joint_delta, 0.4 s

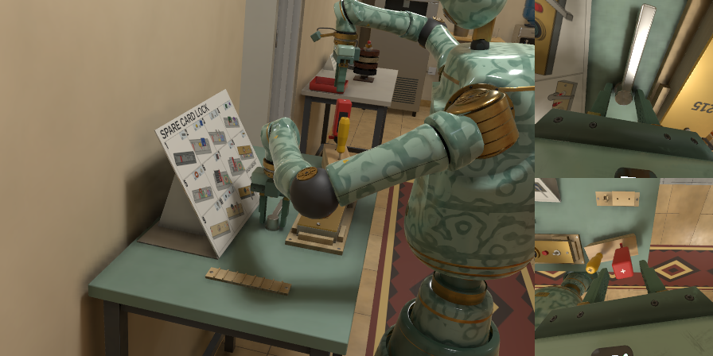R joints 141 74 -118 115 147 -121 67, 393 -377 268, 0 0 -100, 25 -97 0, 54. L joints 68 22 -75 96 102 -116 18, 458 75 22, 0 0 -100, -100 0 0, 40. Torso joints 324. Base. Camera 208 1251 613, 21 -90 -37, -96 -26 8

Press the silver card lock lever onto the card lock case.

L503500499502504498503479 B500500500
